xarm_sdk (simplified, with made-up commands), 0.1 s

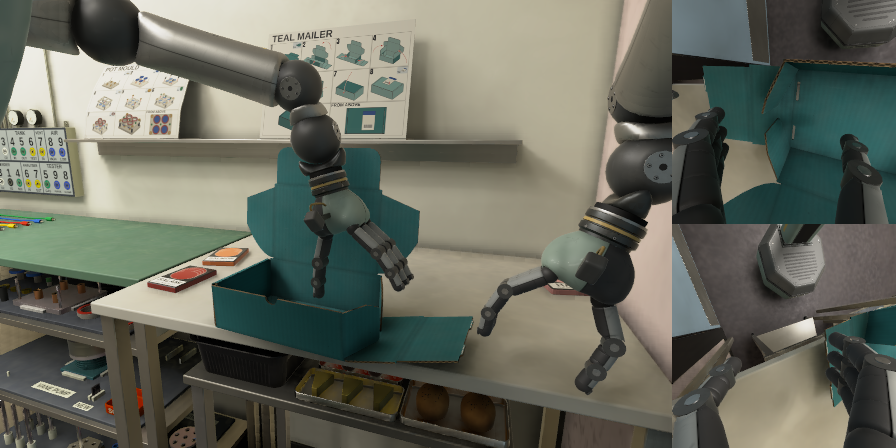R 420 -509 70, -14 39 -91, 18 91 37, 100, tips 0 -59 145, 23 58 147, 0 58 147, -23 58 147. L 492 -261 93, -3 -31 -95, 9 95 -31, 126, tips 0 76 145, 23 -74 147, 0 -74 147, -23 -74 147. Base. Camera -68 -441 315, 91 35 -21, 36 -93 0
right.set_servo_cartesian([420.3, -508.8, 69.8, 158.0, -11.4, 173.3])
right.set_gripper_position(672)
right.move_thumb(0.0, -59.3, 145.3)
right.move_index(23.0, 58.0, 146.6)
right.move_middle(0.0, 58.1, 146.5)
right.move_ring(-23.0, 57.6, 147.1)
left.set_servo_cartesian([492.4, -260.5, 93.0, -162.0, 0.3, 174.5])
left.set_gripper_position(850)
left.move_thumb(0.0, 75.9, 145.1)
left.move_index(23.0, -74.0, 146.8)
left.move_middle(0.0, -73.9, 146.9)
left.move_ring(-23.0, -74.0, 146.8)
base.move(0.0, 0.0, 0.0)

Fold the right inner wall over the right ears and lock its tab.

right.set_servo_cartesian([420.2, -508.4, 65.6, 157.7, -11.4, 173.4])
right.move_thumb(0.0, -59.7, 145.2)
right.move_index(23.0, 57.8, 146.7)
right.move_middle(0.0, 58.2, 146.9)
right.move_ring(-23.0, 57.9, 147.0)
left.set_servo_cartesian([493.4, -255.2, 86.9, -162.0, 0.2, 174.5])
left.move_thumb(0.0, 76.1, 145.2)
left.move_index(23.0, -73.9, 146.8)
left.move_middle(0.0, -73.8, 147.0)
left.move_ring(-23.0, -73.6, 146.8)
base.move(-0.1, 0.0, 0.0)
